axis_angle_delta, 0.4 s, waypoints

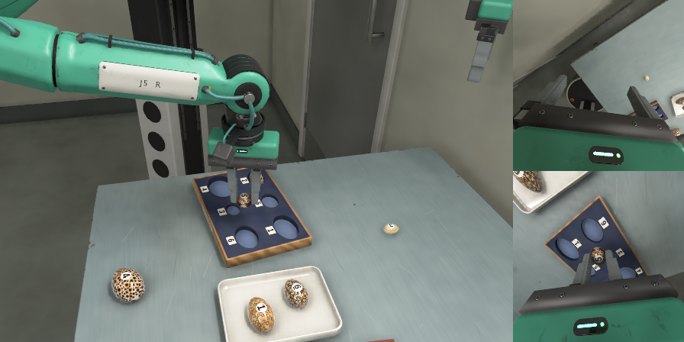R 361 -382 937, -1 0 -100, -91 -41 1, 25. L 651 -14 1108, 0 0 -100, 0 -100 0, 110. Camera 682 -893 1412, -41 71 -58, 87 50 0

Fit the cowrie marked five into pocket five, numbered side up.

right position: 0.4 5.9 -1.1; rotation: 0.01 -0.01 1.00 17.1; gripper: 1.9
left position: 0.0 0.0 0.0; rotation: -0.55 -0.81 0.21 0.1
